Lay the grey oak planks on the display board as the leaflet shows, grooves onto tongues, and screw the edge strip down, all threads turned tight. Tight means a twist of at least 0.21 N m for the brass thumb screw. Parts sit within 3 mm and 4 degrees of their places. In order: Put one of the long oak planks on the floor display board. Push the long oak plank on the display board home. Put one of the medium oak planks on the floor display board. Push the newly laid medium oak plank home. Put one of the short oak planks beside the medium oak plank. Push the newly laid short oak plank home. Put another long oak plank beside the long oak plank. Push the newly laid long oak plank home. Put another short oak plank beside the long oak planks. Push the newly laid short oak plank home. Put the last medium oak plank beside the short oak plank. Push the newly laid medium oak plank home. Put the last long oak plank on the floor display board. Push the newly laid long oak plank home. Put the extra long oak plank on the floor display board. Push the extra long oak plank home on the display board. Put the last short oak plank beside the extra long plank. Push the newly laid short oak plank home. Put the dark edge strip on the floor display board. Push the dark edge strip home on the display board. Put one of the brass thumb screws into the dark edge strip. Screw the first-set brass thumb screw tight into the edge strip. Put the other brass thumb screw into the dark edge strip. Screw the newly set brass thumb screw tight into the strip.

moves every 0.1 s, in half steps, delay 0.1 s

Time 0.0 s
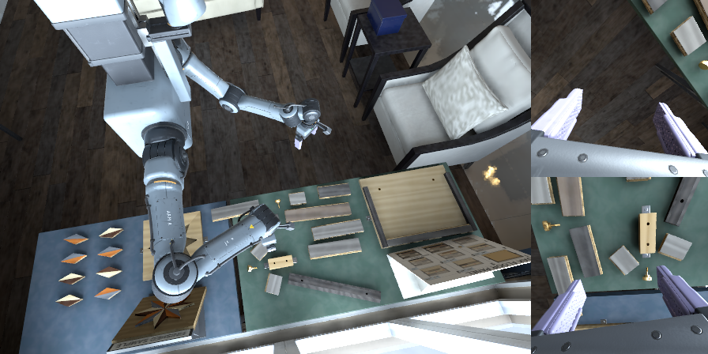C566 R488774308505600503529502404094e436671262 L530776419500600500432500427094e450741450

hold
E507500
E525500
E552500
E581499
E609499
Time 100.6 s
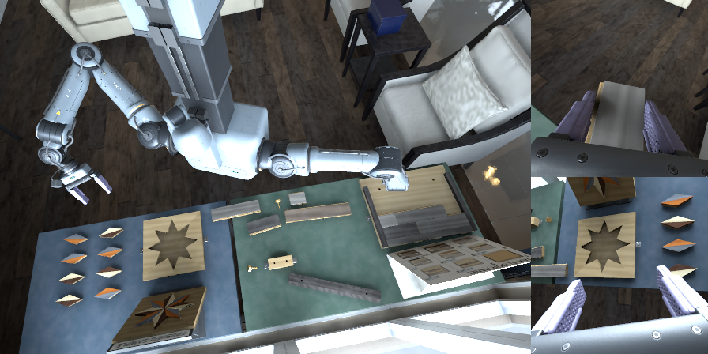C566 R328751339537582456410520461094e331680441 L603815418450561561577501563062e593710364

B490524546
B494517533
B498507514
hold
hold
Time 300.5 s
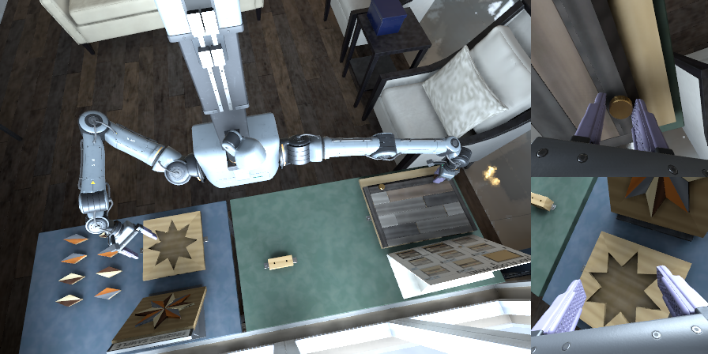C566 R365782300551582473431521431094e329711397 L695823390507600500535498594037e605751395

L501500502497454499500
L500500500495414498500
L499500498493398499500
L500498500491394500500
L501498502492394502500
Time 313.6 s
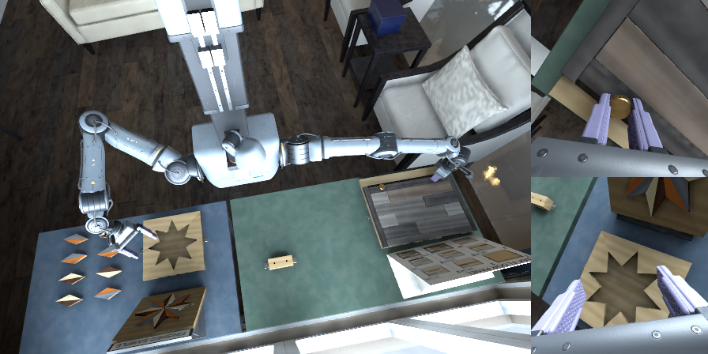C566 R365782300551582473431521431094e329711397 L695823391506600500413505451026e605748394

L503500492505604497500
L503500492505606497500e500502500
L503500492506606499500e500494496
L501500493506604499500e503496496
L501500493506606499500e500502500
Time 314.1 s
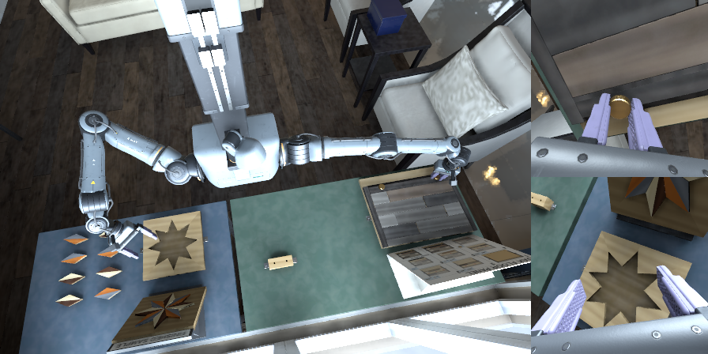C566 R365782300551582473431521431094e329711397 L695823391507600501413506549026e605748394

L499500494505604502500e501506502
L499500494507604501500e497500499
L499500494507606501500
L499500494509604500500
L497500495509596500500
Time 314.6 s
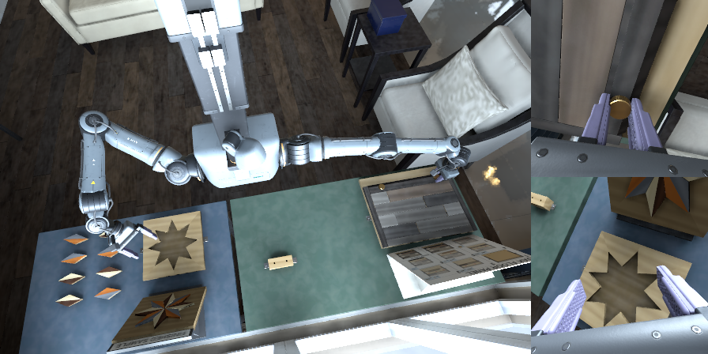C566 R365782300551582473431521431094e329712397 L695823391507600499496501600026e605751395

L498500496505560502500
L498500496503520501500
hold
hold
L498500496500500500511
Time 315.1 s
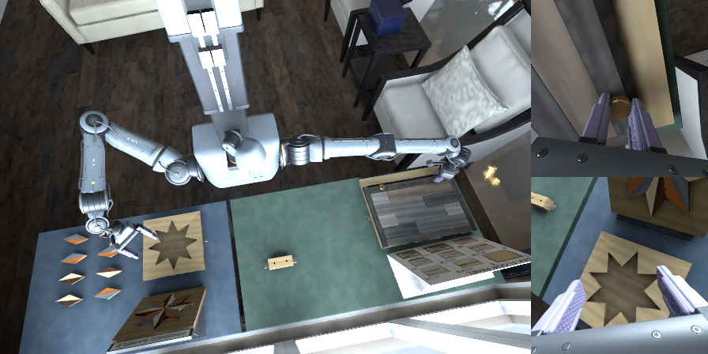C566 R365782300551582473431521431094e329712397 L695823391507600500532498595026e605752395

hold
hold
hold
hold
hold
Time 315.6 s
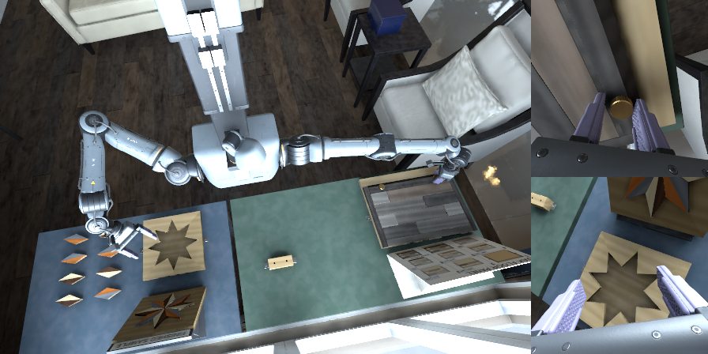C566 R365782300551582473431521431094e329712397 L695823390507600500533498594037e605752395

L501500502500490500500
L500500500497454499500
L500500500494416501500
L500500500492398502500
L500500500493394499500
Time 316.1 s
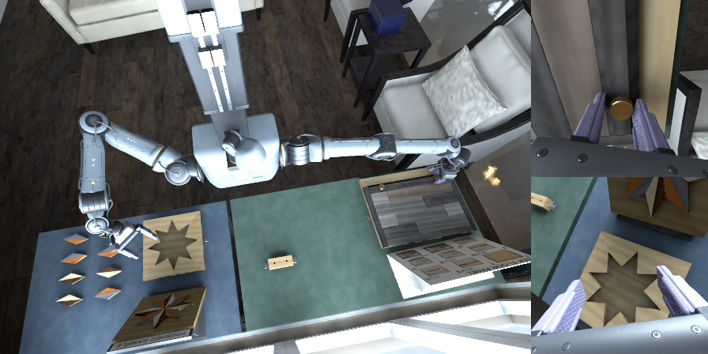C566 R365782300551582473431521431094e329712397 L695823390507600500489501599037e605749394

L500500500493394499500
L502500499493396499500
L500500500494396501500
L500498500494396501500
L500500500493396499500
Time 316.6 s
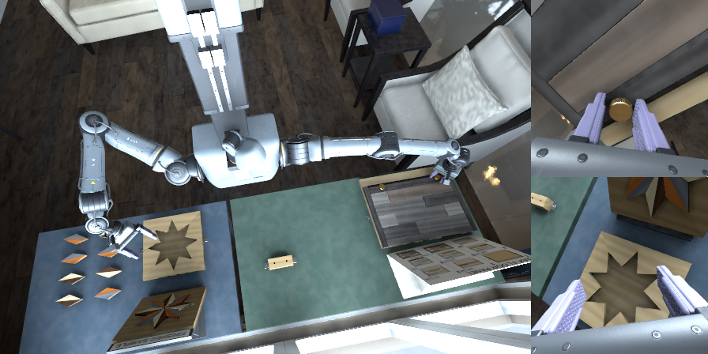C566 R365782300551582473431521431094e329712397 L695823390507600500409506542037e605743392

L500500500493396499500
L500500500493396499500
L500500500494396501500
L500500500494396501500
L500500500493396499500
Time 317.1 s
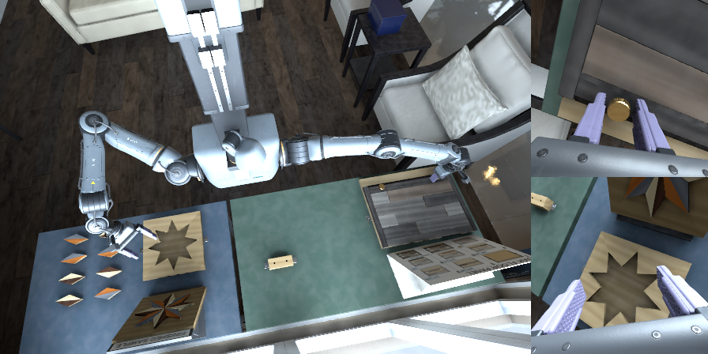C566 R365782300551582473431521431094e329712397 L695823390507600500417506445037e605742391

L500500500493396499500e500498500
L500500500494396501500e499496503
L500500500494396501500
L500500500491390500500
L499500498491394500500
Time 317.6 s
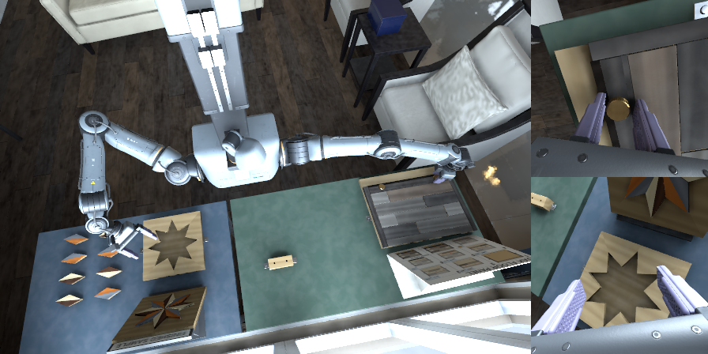C566 R365782300551582473431521431094e329711397 L695823391507600500502500400037e605742391

L500500500494396501500e497498499
L500500500494396501500
L498500501494390501500
L500500500493392499500e500498500
L500500500493394499500
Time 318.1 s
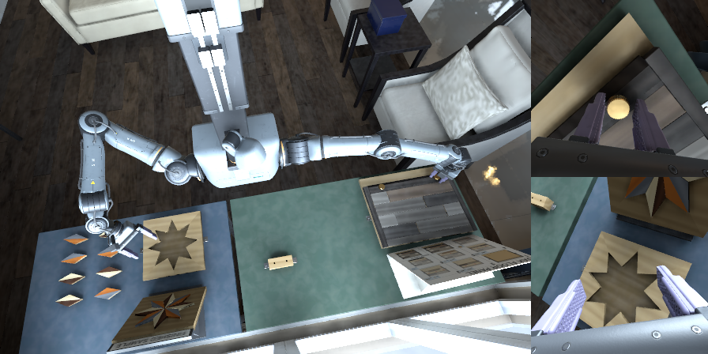C566 R365782300551582473431521431094e329711397 L695823390507600500586494450037e605741391

L500500500491396500500e501502502
L500500500492396502500e499500503
L500500500494396501500
L498500501494398501500
L499498498496438500500
